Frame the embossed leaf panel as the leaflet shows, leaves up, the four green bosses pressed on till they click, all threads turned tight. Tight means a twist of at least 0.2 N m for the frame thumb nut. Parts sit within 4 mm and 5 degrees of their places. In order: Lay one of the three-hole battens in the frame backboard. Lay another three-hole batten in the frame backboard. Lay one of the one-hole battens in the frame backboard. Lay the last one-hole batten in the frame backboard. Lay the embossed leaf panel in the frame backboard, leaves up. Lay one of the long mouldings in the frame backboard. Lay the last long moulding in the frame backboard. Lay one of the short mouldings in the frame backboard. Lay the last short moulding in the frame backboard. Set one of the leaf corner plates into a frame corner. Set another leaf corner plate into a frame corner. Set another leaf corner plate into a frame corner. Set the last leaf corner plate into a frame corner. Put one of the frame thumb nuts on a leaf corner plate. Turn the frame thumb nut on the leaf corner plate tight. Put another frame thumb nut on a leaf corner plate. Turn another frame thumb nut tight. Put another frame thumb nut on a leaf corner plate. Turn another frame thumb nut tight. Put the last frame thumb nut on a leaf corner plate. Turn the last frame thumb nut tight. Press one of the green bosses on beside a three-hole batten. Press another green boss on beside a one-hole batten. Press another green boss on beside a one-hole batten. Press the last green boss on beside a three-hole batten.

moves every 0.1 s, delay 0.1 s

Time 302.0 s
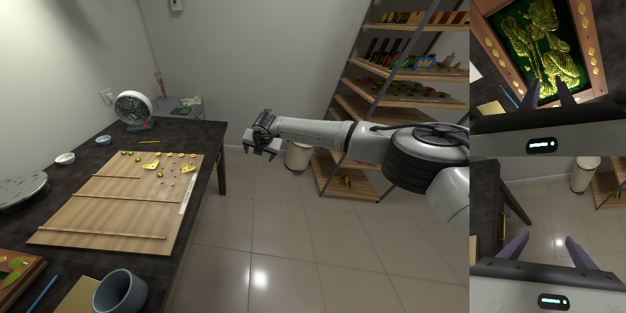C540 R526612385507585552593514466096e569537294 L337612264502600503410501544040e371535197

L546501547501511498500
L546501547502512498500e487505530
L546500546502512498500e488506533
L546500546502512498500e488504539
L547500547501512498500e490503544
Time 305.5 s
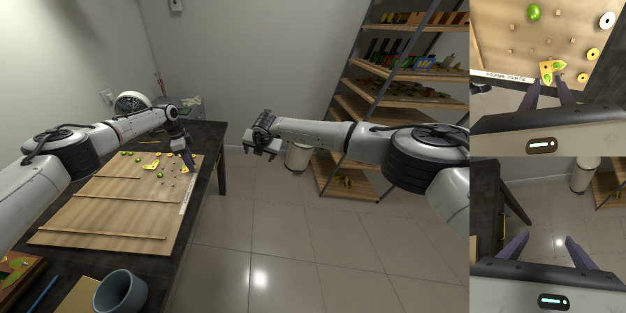C540 R526612385507585552593514466096e569537294 L452627378518598498478506597040e420548308

L500500500
L500500500500500500460
hold
hold
hold
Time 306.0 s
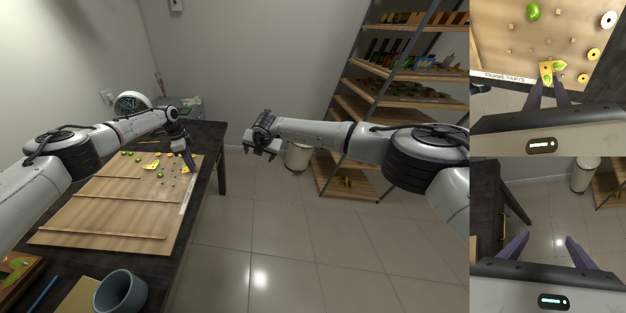C540 R526612385507585552593514466096e569537294 L452627378518598498478506597027e420548308

hold
hold
L500493501
L500484500
L497473497
L492468493500499501500
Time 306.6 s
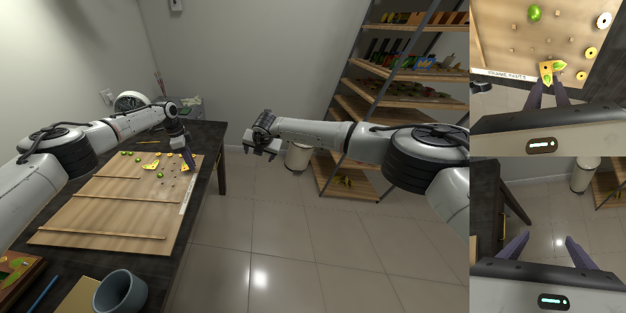C540 R526612385507585552593514466096e569537294 L452620378517598499478505597027e417545308

L479475480500495501500
L467486467500491501500e443489475
L459494460499488501500e442489468
L458499458498486502500e449494464
L457501457498485502500e453498460
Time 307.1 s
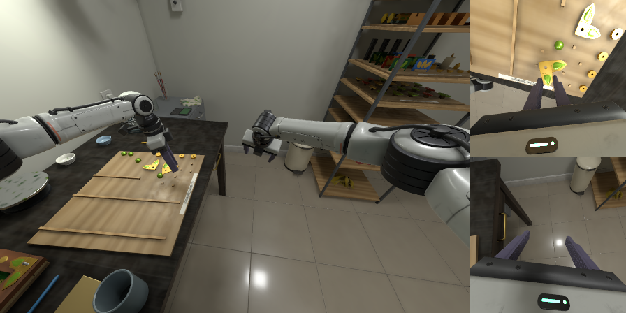C540 R526612385507585552593514466096e569537295 L436612364515599502463503593027e395539298

L456500457498484502500e459497459
L456501457498483503500
L456501457498482503500
L456501457498482503500
L456501457498482503500
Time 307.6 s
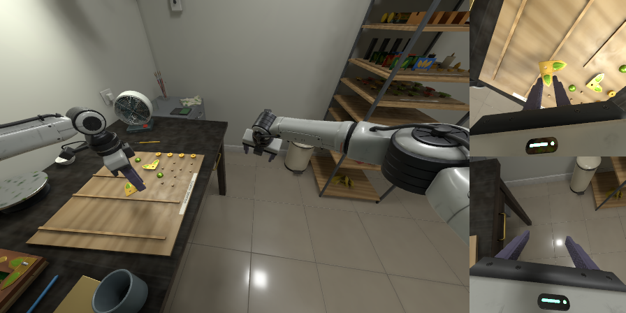C540 R526612385507585552593514466096e569537294 L412612340509600504435502576027e372538274

L456501456497482503500
L456501456497483503500
L457501457497484503500
L457501457497485502500
L458500458498487502500
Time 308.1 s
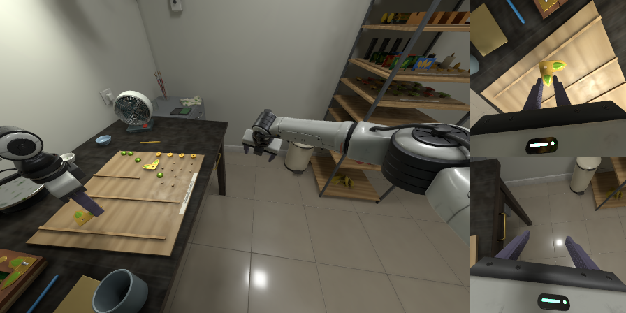C540 R526612385507585552593514466096e569537294 L388613316502600503414501551027e362538246

L460500460498488502500e499502456
Re500502501 L467500467498491501500e502504465
L475500475499495501500
L486500486499498501500
hold
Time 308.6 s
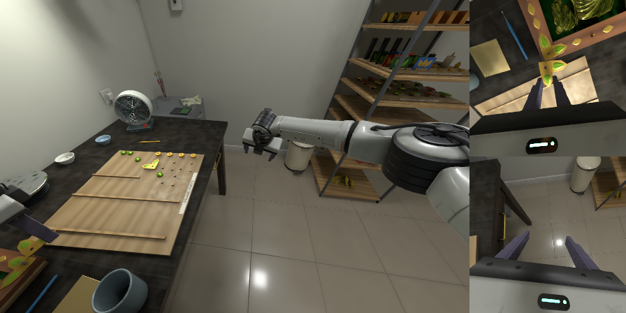C540 R526611385507585552593514466096e569536294 L370612298500600501407500536027e362538224

hold
hold
L500500500 B499500500
B492500505
B480500514
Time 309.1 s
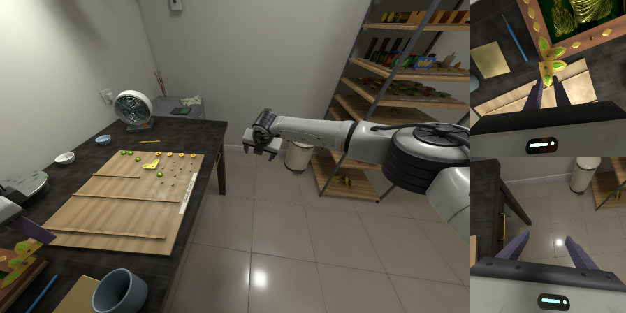C540 R526612384507585552593514466096e569536294 L369612297500600500407500536027e362537222

B466499523
R498498498 L499499498 B454499531
L499499498 B446498536
B443498539
R500499500 B444498538
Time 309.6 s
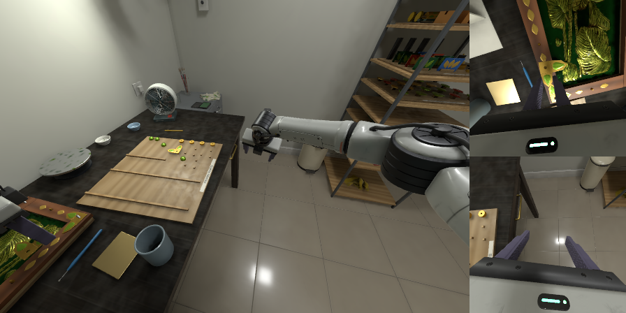C540 R526611385507585552593514466096e569537294 L369612297500600500407500536027e362537223

B449498535
B458499529
B470499521
B485500511
R502502501 L501500502
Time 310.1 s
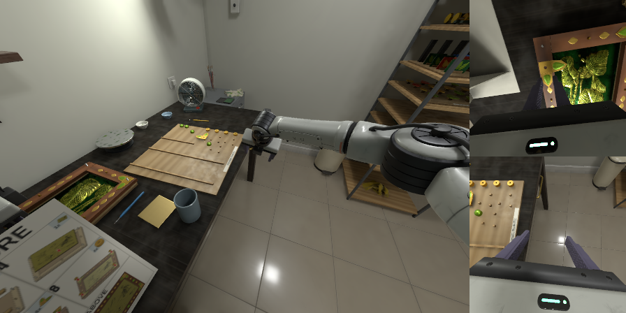C540 R526611385507585552593514466096e569537295 L369612297500600501407500536027e362538223

hold
hold
hold
hold
hold
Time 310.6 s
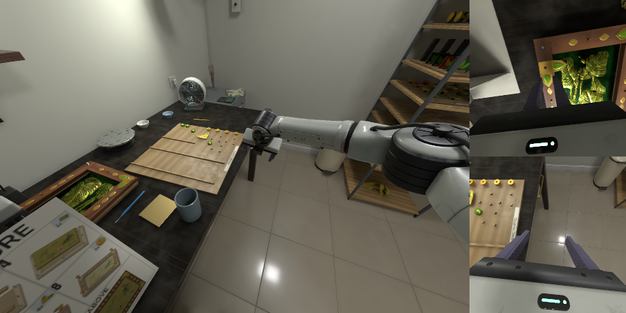C540 R526611385507585552593514466096e569537294 L369612297500600500407500536027e362537223

hold
hold
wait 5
L496500488
L491500477
L490502474
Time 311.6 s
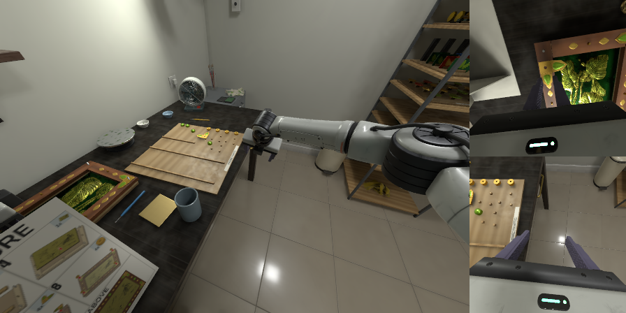C540 R526611385507585552593514466096e569537294 L368612294500600500407500536027e363537221

L492506478
L496508488
L498508496
L499508499
L500507500
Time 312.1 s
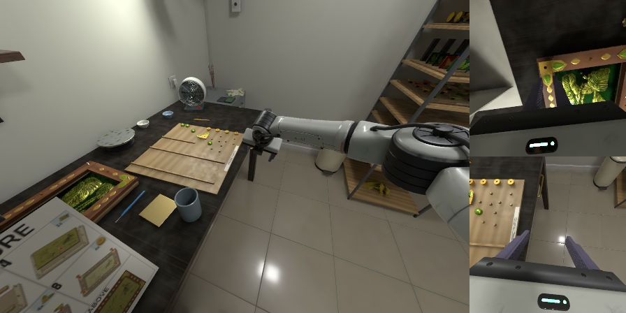C540 R526611385507585552593514466096e569537294 L365616286500600500407500536027e365536212

L500505500
L500503500
hold
hold
hold
L500504500
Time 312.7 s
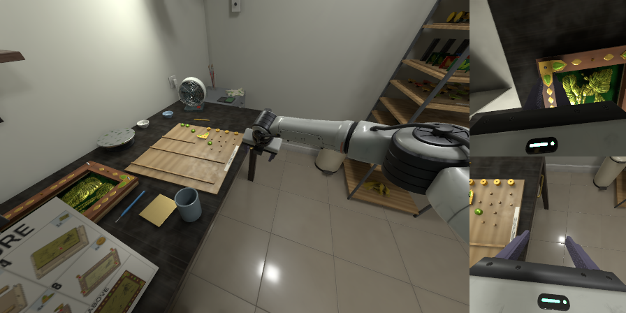C540 R526611385507585552593514466096e569537294 L365618286500600500407500536027e364536212

L500508500500500500510e499504501
L500506500500500500509
hold
hold
hold
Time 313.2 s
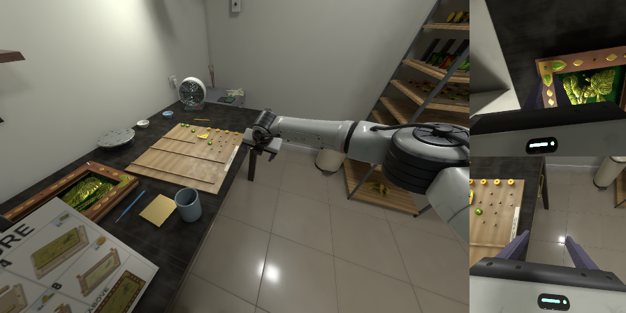C540 R526611385507585552593514466096e569537294 L365620286500600500407500536036e364537213

hold
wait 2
L502487504500500500530
L505476511
L512480529500504500500
L519489545500509500500
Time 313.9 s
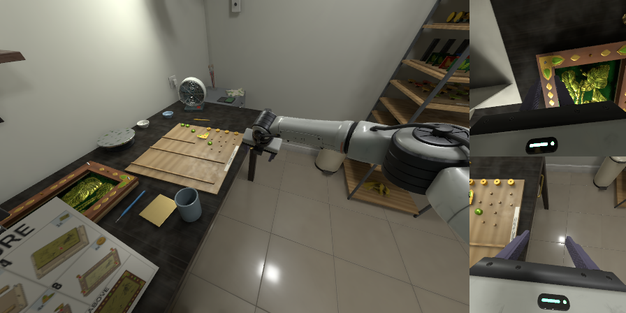C540 R526611385507585552593514466096e569537295 L368613293500600500408500538042e363537218

L523496554500512500500
L524499557500513500500
L525501558500514500500
L525501558500514500500
L524501556501513500500
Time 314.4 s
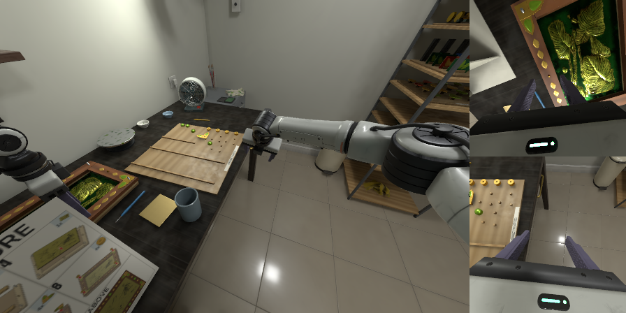C540 R526611385507585552593514466096e569537294 L381612324500600499420501560066e363538252

L522501553501512500500e517501553
L518501545501508501500e517499544
L513500534501504501500e515499531
L507500518501502500500
hold
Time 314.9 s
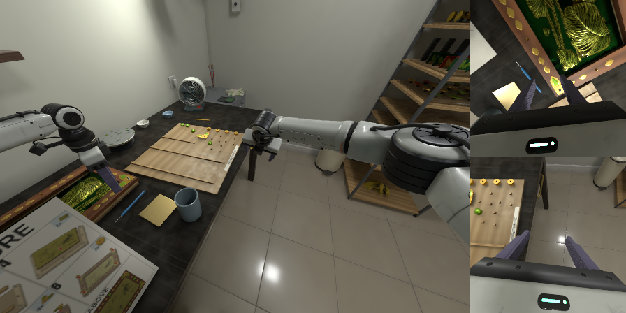C540 R526611385507585552593514466096e569537294 L390613345500600499429501570066e372538273

hold
L499500500
B501500499
B506500496
B516500491
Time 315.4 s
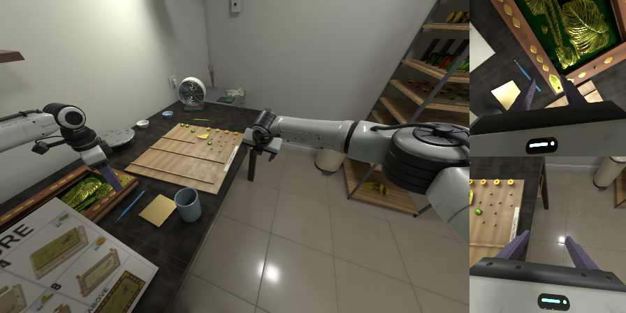C540 R526611385507585552593514466096e569537295 L390612345500600500429500570066e372538273

B528500485
B539499478
R501501501 L501501502 B548499473
B555498469
B560498466
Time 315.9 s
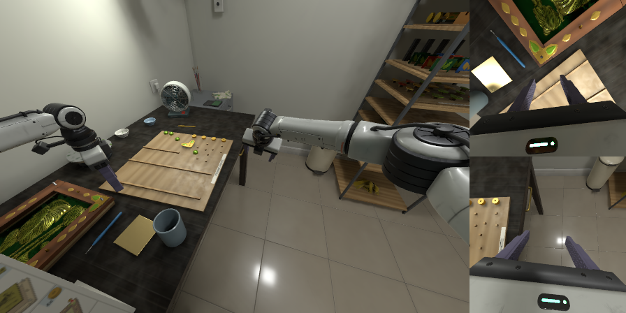C540 R526611385507585552593514466096e568537292 L390613345500600500429500570066e371538268

R501501500 B563498464
B563498464
B562498465
B558498466
B552498469
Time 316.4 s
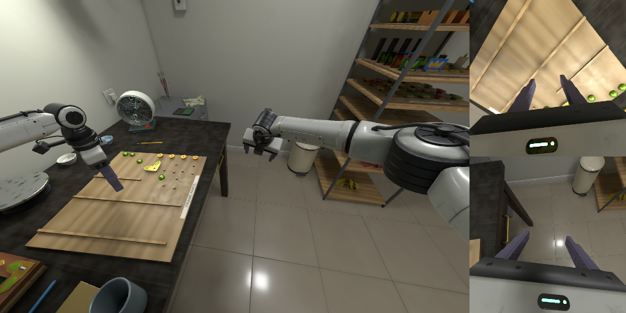C540 R526611384507585552593514466096e570536294 L390613345500600499429500570066e372538273

B545499474
B536499480
R499499500 B526500485
L499499498 B515500491
R498499499
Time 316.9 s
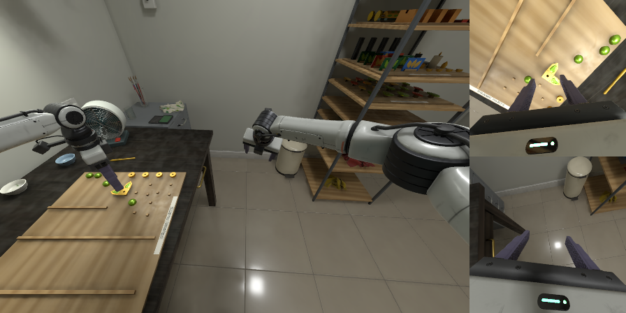C540 R526611384506585552593514466096e569536294 L390613345500600499429500570066e372538272

L499499499501500500500
hold
hold
hold
hold
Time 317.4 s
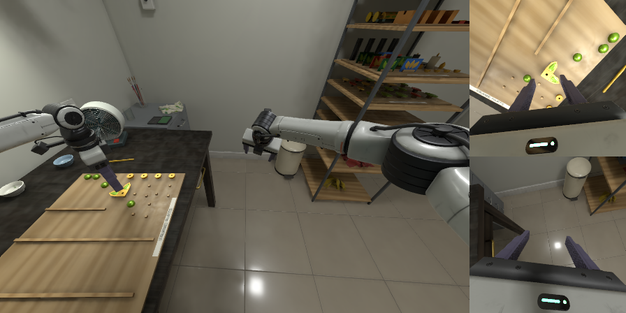C540 R526611385507585552593514466096e569537294 L390613345500600500429500570066e372538272

L499511500
L498522500
L498525500
L499523500
L499519500
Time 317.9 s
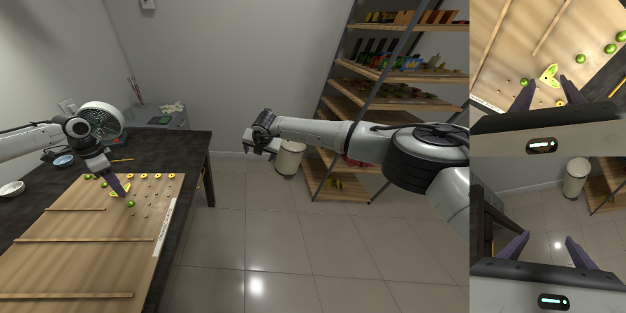C540 R526611385507585552593514466096e569537294 L390621345500600500429500571066e372540273

L500515500
L500508500
hold
hold
L500500500500499500460
L500500500500499500460
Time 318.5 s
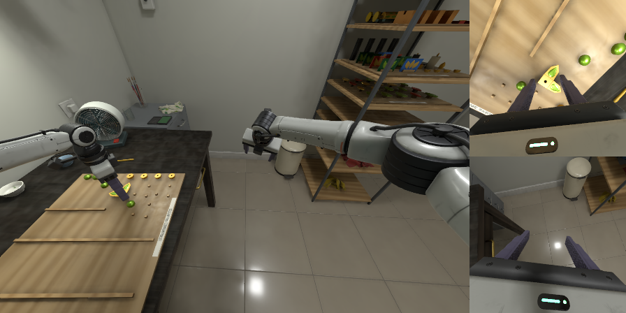C540 R526611385507585552593514466096e569537294 L389627345500600500429500570066e373542274

L500500500500500500460
L500500500500501500460
L500500500500500500490
L500500500500500500490
L500500500500500500490
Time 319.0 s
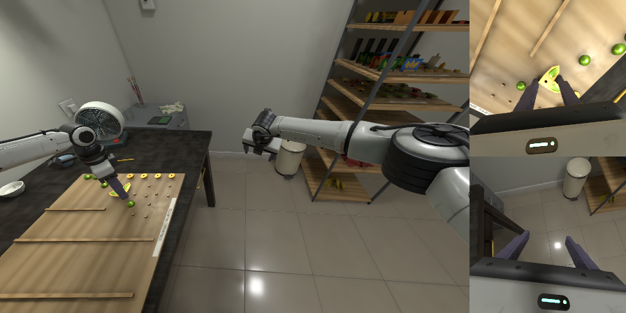C540 R526611385507585552593514466096e569537294 L389627345500600500429500570051e373542274

hold
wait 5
L500492500
L500483499
L498471497500499500500
L493465491500496500500
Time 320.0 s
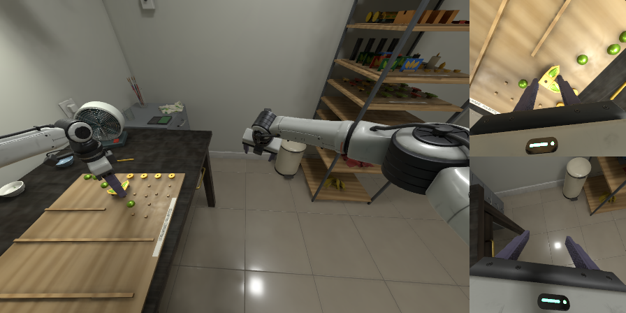C540 R526611385507585552593514466096e569537294 L389622345500600500429500570051e372541273

L480473475500486500500
L469486460500475500500
L464496453500468499500
L464500453499465499500
L466500455499464499500
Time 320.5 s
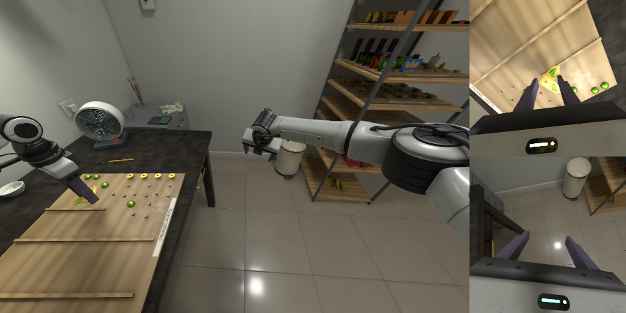C540 R526611385507585552593514466096e569537294 L375612327500600501406499535051e364538255

L468500458499464500500
Re500500501 L469500460499465500500e497501461
L471500461499465500500e499502463
L472501462500464500500e501500464
L471500463500464500500e503499467
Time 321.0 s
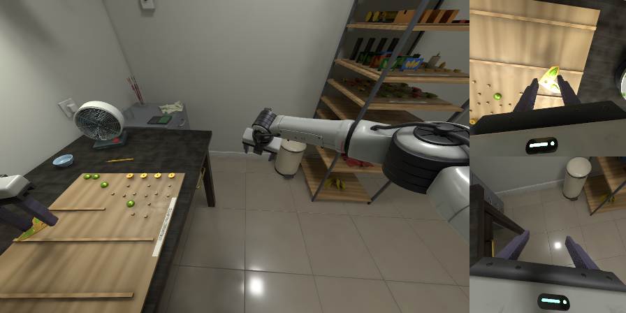C540 R526611385507585552593514466096e569536294 L356612302500600501408500460051e362537226

L471500464499465500500e504500470
L472501464499465500500e505500472
L472500464500464500500e507500472
L472500463500464500500e507500474
L472500463500465500500e508500476
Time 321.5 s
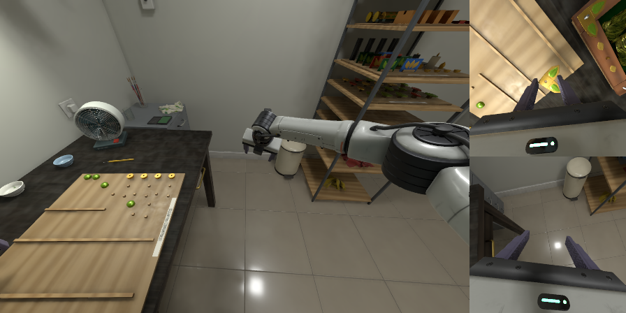C540 R526611385507585552593514466096e569536294 L340612281500600500455500410051e365537210

L471500463499465500500e508499478
L470500461499464500500e507500481
L469500460500464500500
L467500457500465501500
L465500455499465501500
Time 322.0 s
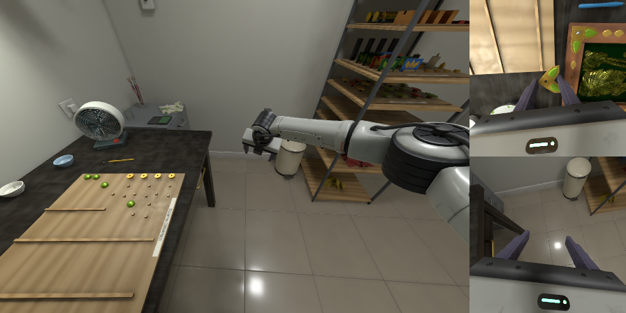C540 R526611385507585552593514466096e569536294 L323612259500600501523500403051e369537200

L465500454499467500500
L466500455500471500500
L471500462500479501500
L478500471499487501500
L488500485499494501500
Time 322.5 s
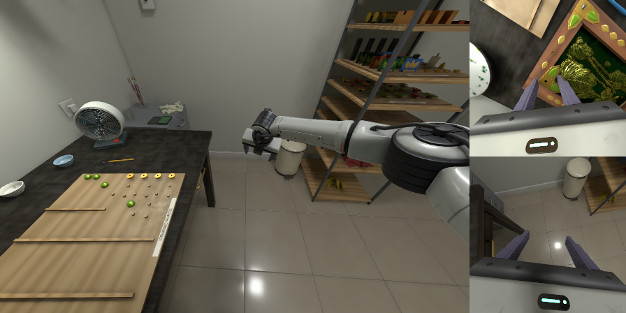C540 R526611385507585552593514466096e569536294 L307612238501600501564500423051e370537198

L496500496
hold
hold
hold
L491500511
L482500521
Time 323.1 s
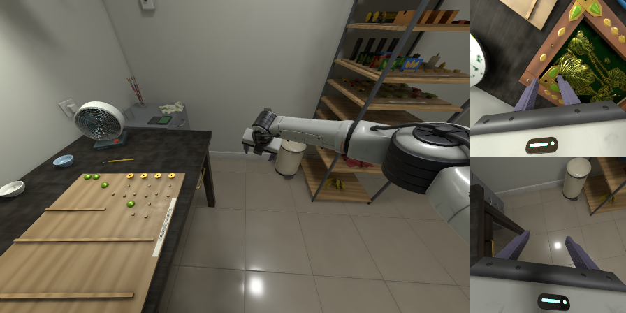C540 R526611385507585552593514466096e569536294 L305612236500600500567500425051e369537201

L479503525
L480505522500499501500
L488507513
L496509504
L499508499
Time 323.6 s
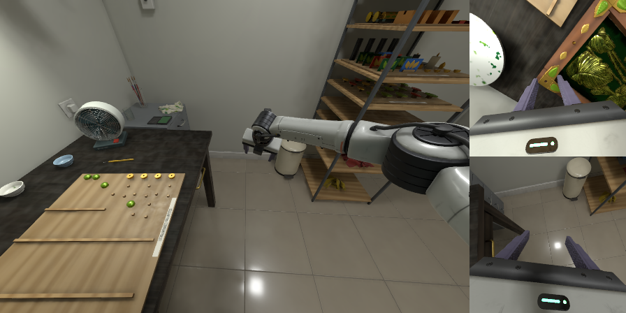C540 R526611385507585552593514466096e569536294 L296615246500600500567500426051e364540215

L500507499
L500506500
L500504500
hold
hold
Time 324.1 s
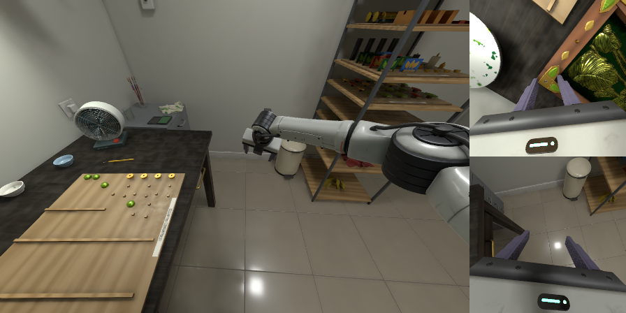C540 R526611385507585552593514466096e569536294 L296619246500600500567500426051e364541215

hold
L500503500
L500507500500500500510
L500505501
hold
